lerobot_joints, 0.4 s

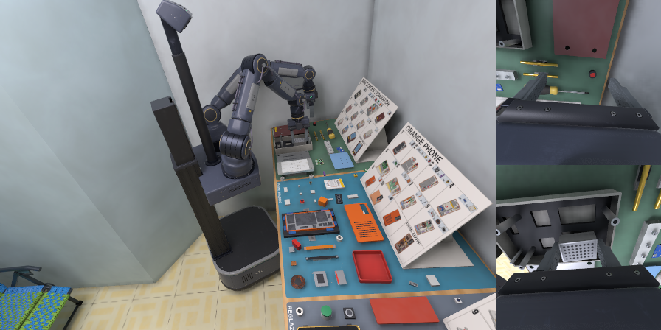R joints -46 54 -34 96 4 49 133, 452 -65 54, -6 -13 -99, 91 -41 0, 62. L joints -13 59 6 56 -25 73 0, 616 76 123, 0 0 -100, 42 91 0, 110. Torso joints 498. Base. Camera -136 -1088 766, 21 79 -57, 91 -37 -19
{"right_j1.pos": -45.8, "right_j2.pos": 54.4, "right_j3.pos": -34.2, "right_j4.pos": 96.2, "right_j5.pos": 4.2, "right_j6.pos": 48.7, "right_j7.pos": 132.8, "right_grip.pos": 56, "left_j1.pos": -12.9, "left_j2.pos": 58.6, "left_j3.pos": 5.7, "left_j4.pos": 55.5, "left_j5.pos": -25.3, "left_j6.pos": 73.4, "left_j7.pos": 0.3, "left_grip.pos": 100, "t1.pos": 498.3, "forward.pos": 0.0, "left.pos": 0.0, "turn_left.pos": 0.0}

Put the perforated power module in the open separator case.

{"right_j1.pos": -45.5, "right_j2.pos": 55.0, "right_j3.pos": -34.1, "right_j4.pos": 96.4, "right_j5.pos": 4.3, "right_j6.pos": 47.9, "right_j7.pos": 132.7, "right_grip.pos": 47, "left_j1.pos": -12.9, "left_j2.pos": 58.7, "left_j3.pos": 5.7, "left_j4.pos": 55.4, "left_j5.pos": -25.3, "left_j6.pos": 73.4, "left_j7.pos": 0.3, "left_grip.pos": 100, "t1.pos": 498.4, "forward.pos": 0.1, "left.pos": 0.1, "turn_left.pos": 0.0}
